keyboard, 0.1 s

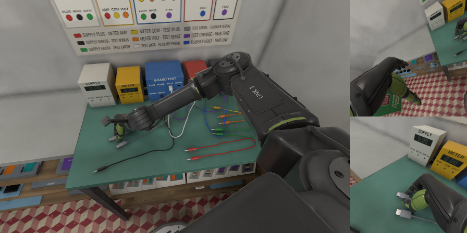R -237 560 377, -39 90 -20, -45 0 89, 4, tips 16 30 124, 16 54 125, 6 43 72, -10 40 64, -21 39 58. L -436 316 35, 0 100 0, 49 0 -87, 96, tips 15 12 123, 21 -106 124, 4 -106 125, -13 -107 122, -28 -104 102. Base. Head -29 50. Camera 574, 0 76 65, 100 0 0

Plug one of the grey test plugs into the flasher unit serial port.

R> r5 x4 middle 0 0 -1 L> a1
